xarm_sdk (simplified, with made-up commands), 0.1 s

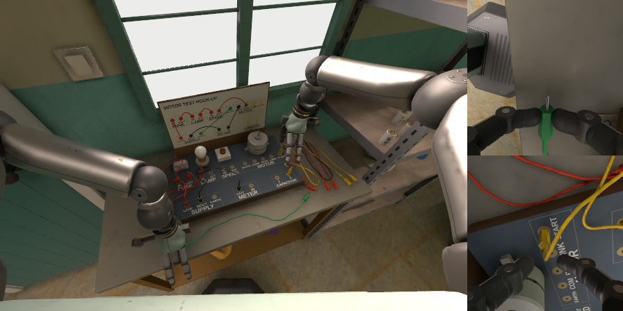R 652 -216 112, -2 19 -98, -99 -11 0, 22, tips 0 -20 145, 23 100 131, 0 19 146, -23 102 129. L 285 167 25, -8 -2 -100, 97 21 -8, 8, tips 0 15 129, 23 -89 140, 0 -11 131, -23 -85 142. Base. Head -1 50. Camera 132 -2 659, 64 -1 -77, -2 -100 0
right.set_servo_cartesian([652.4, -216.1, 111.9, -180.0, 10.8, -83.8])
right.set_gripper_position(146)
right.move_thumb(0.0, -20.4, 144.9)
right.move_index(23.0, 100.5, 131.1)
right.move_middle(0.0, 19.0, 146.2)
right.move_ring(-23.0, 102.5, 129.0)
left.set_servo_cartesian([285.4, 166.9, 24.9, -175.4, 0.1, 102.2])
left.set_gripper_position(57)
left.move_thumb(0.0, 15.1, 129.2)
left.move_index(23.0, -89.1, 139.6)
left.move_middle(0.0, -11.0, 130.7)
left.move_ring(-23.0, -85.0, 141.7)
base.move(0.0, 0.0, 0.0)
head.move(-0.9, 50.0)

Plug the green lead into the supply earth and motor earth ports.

right.set_servo_cartesian([652.6, -215.8, 107.4, -179.9, 10.8, -83.6])
right.set_gripper_position(145)
right.move_thumb(0.0, -20.7, 144.5)
right.move_index(23.0, 103.4, 128.2)
right.move_middle(0.0, 19.1, 146.1)
right.move_ring(-23.0, 101.8, 129.0)
left.set_servo_cartesian([285.5, 167.2, 24.8, -175.4, 0.1, 102.2])
left.set_gripper_position(0)
left.move_thumb(0.0, 11.6, 127.6)
left.move_index(23.0, -88.8, 139.8)
left.move_middle(0.0, -6.5, 128.6)
left.move_ring(-23.0, -84.9, 141.7)
base.move(0.1, 0.0, 0.0)
